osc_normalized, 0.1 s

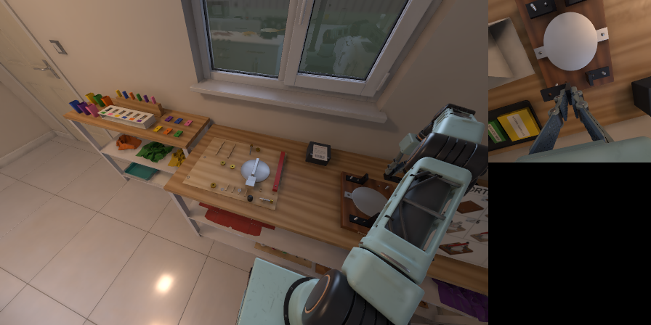R 647 -314 156, 1 0 -100, 4 100 0, 9. Base. Camera -6 161 730, 62 22 -75, 33 -94 0

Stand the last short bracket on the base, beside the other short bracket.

[0.002, 0.010, -0.052, 0.000, 0.000, 0.000, 1.00, 0.000, 0.000, 0.000]
